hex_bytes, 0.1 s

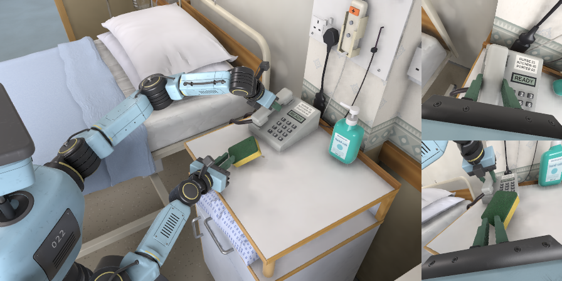R 5 775 736, 58 17 79, 80 1 -59, 14. L 166 730 938, 53 74 40, 61 -1 -79, 40. Camera 812, -4 69 73, 100 6 0

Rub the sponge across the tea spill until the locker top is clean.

7F47E880A8507F77D6E0A800800800800800800B0D
